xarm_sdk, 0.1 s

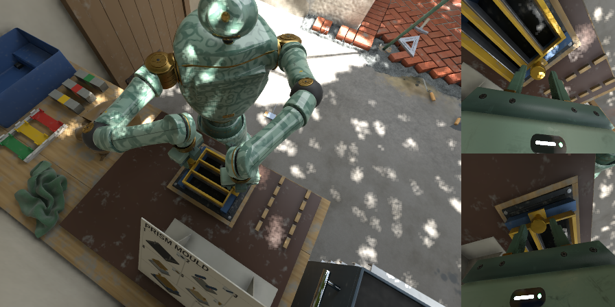R 428 -208 128, 0 1 -100, -64 77 1, 46. L 559 -74 131, -1 0 -100, 16 99 0, 46. Base. Camera 743 -165 815, -40 13 -91, 25 97 3
right.set_servo_cartesian([427.8, -208.1, 127.5, 179.6, 0.5, -140.3])
right.set_gripper_position(352)
left.set_servo_cartesian([559.5, -73.8, 130.9, -179.9, -0.5, 170.8])
left.set_gripper_position(352)
base.move(0.0, 0.0, 0.0)

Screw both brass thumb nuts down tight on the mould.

right.set_servo_cartesian([427.1, -208.9, 148.9, 180.0, 0.7, -131.8])
left.set_servo_cartesian([560.5, -73.0, 152.2, -179.9, -0.5, 179.3])
base.move(-0.1, 0.0, 0.0)
